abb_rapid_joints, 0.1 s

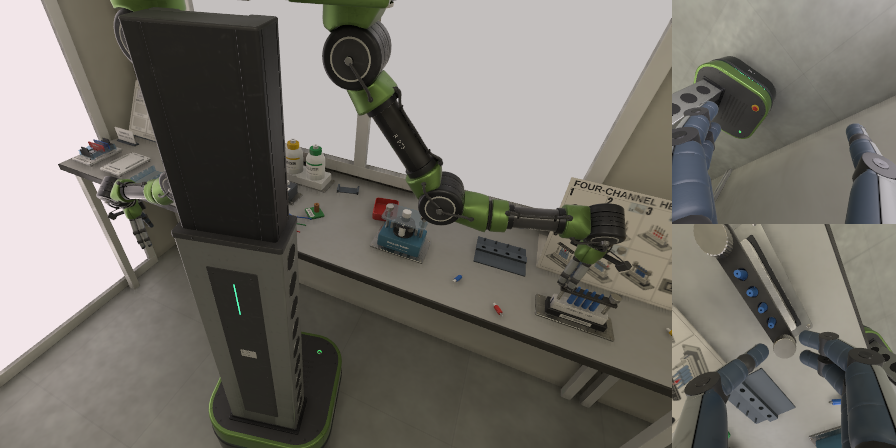R joints 96 32 67 34 -77 122, 70 -837 978, 0 0 -100, -77 64 0, 31, tips 0 -25 145, 12 24 146, -12 23 146. L joints 80 -1 77 33 -66 122, 195 548 765, -4 -24 -97, 87 47 -15, 126, tips 0 75 145, 12 -74 147, -12 -74 147. Torso joints 744. Base. Camera -686 -319 1663, 77 13 -63, 19 -98 4
T_ROB_R: MoveAbsJ [96.5,31.9,66.7,33.6,-76.7,121.5], vmax, fine, tool0;
T_ROB_R: g_MoveTo 31.0;
T_ROB_R: Set_thumb [0.0,-24.6,145.3];
T_ROB_R: Set_index [11.5,23.6,146.0];
T_ROB_R: Set_middle [-11.5,23.4,146.4];
T_ROB_L: MoveAbsJ [80.0,-1.1,77.1,33.2,-66.0,122.4], vmax, fine, tool0;
T_ROB_L: g_MoveTo 126.1;
T_ROB_L: Set_thumb [0.0,75.2,145.4];
T_ROB_L: Set_index [11.5,-74.1,146.5];
T_ROB_L: Set_middle [-11.5,-74.1,146.5];
Set_torso [744.3];
Set_base [0.0,0.0,0.0];

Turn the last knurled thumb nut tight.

T_ROB_R: MoveAbsJ [96.2,30.1,76.7,32.1,-82.4,124.2], vmax, fine, tool0;
T_ROB_R: g_MoveTo 31.1;
T_ROB_R: Set_thumb [0.0,-24.9,145.3];
T_ROB_R: Set_index [11.5,23.7,146.0];
T_ROB_R: Set_middle [-11.5,23.7,146.3];
T_ROB_L: MoveAbsJ [80.0,-1.1,77.1,33.2,-66.0,122.3], vmax, fine, tool0;
